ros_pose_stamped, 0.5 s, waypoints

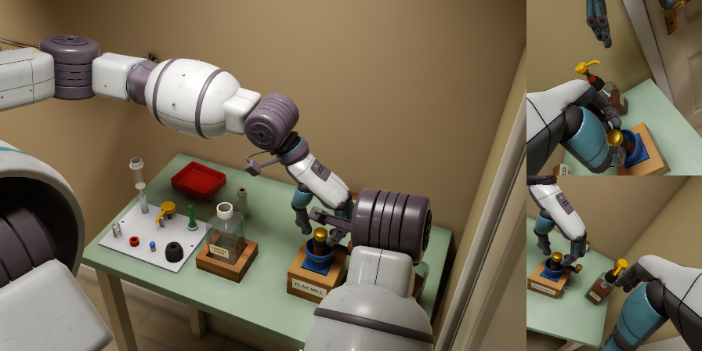R 484 -479 255, 0 0 -100, 100 0 0, 119, tips 21 -14 152, 30 130 154, 6 130 155. L 601 -294 165, 0 1 -100, -23 97 1, 33, tips 21 -31 153, 34 -85 154, 9 -85 154. Camera -100 -635 918, 65 44 -62, 57 -82 0
right_pose: {position: {x: 0.4841, y: -0.4787, z: 0.2547}, orientation: {x: -0.707, y: -0.707, z: 0.000, w: 0.000}}
right_gripper: {position: 0.1190}
right_thumb: {thumb_x: 0.0213, thumb_y: -0.0135, thumb_z: 0.1519}
right_index: {index_x: 0.0300, index_y: 0.1296, index_z: 0.1536}
right_middle: {middle_x: 0.0057, middle_y: 0.1302, middle_z: 0.1545}
left_pose: {position: {x: 0.6009, y: -0.2936, z: 0.1648}, orientation: {x: -0.118, y: 0.993, z: 0.004, w: 0.003}}
left_gripper: {position: 0.0333}
left_thumb: {thumb_x: 0.0212, thumb_y: -0.0311, thumb_z: 0.1529}
left_index: {index_x: 0.0340, index_y: -0.0847, index_z: 0.1541}
left_middle: {middle_x: 0.0089, middle_y: -0.0847, middle_z: 0.1544}

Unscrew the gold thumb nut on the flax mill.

right_pose: {position: {x: 0.4842, y: -0.4788, z: 0.2547}, orientation: {x: -0.707, y: -0.707, z: 0.000, w: 0.000}}
left_pose: {position: {x: 0.6037, y: -0.2940, z: 0.1648}, orientation: {x: 0.222, y: 0.975, z: 0.000, w: -0.003}}
left_gripper: {position: 0.0334}
left_thumb: {thumb_x: 0.0213, thumb_y: -0.0313, thumb_z: 0.1529}
left_middle: {middle_x: 0.0088, middle_y: -0.0847, middle_z: 0.1544}
